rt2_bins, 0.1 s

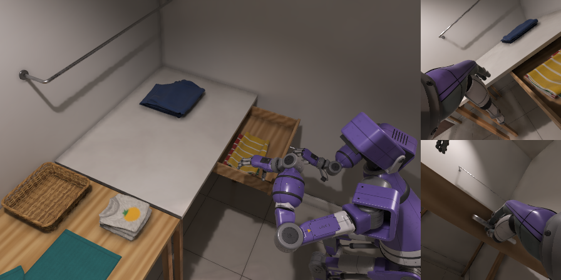R 476 -210 737, 83 8 -55, 55 5 84, 0, tips 15 46 121, 24 52 123, 4 51 122, -12 54 120. L 567 149 918, 30 1 -95, -95 -3 -30, 96, tips 15 12 123, 21 -106 124, 4 -106 126, -13 -106 122. Base. Camera 279 1119 2032, 34 -64 -69, -86 -51 5

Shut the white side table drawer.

0 130 128 128 128 128 128 255 128 128 128 128 128 128 128 128 128 128 128 128 128 128 128 128 128 128 1 128 128 128 128 128 128 128 128 128 128 128 128 128 128 128
